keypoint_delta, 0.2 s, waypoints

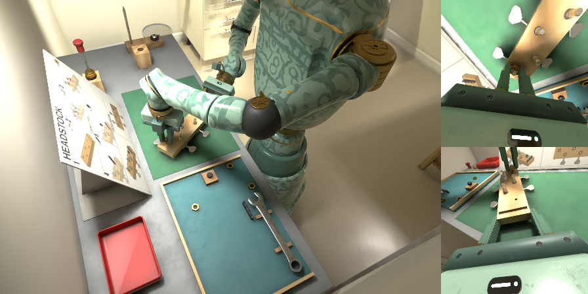R -22 726 726, -50 34 -80, -85 0 53, 63. L -138 694 561, 0 100 -1, 97 0 -26, 18. Base. Camera 751, 4 79 61, 100 -5 0

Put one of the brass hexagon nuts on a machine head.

R500500500491501505508501495 L500502500482501504517501495 B500500500
